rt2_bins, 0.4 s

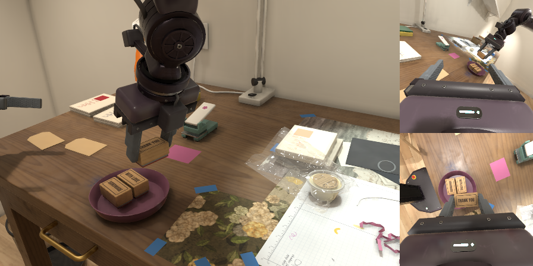R 420 -187 857, 11 38 -92, 97 -25 2, 53. L 379 110 885, 52 -85 -7, -78 -51 36, 110. Camera 93 -513 1107, 73 51 -45, 56 -83 -3

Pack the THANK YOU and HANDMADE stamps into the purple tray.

0 106 130 104 128 128 138 155 128 128 128 128 128 128 0
